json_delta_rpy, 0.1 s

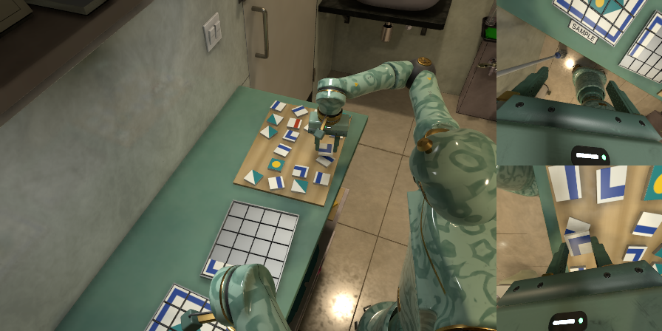R 372 -403 909, 0 -1 -100, 100 -5 0, 43. L 476 250 1087, 1 0 -100, 1 -100 0, 110. Base. Camera 391 454 1801, 17 -64 -75, -98 -18 -8

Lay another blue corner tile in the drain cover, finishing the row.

{"right": {"position": {"x": 6.6, "y": 23.9, "z": 1.5}, "rotation": {"roll": -0.1, "pitch": 0.0, "yaw": -0.4}, "grip": 0.35}}
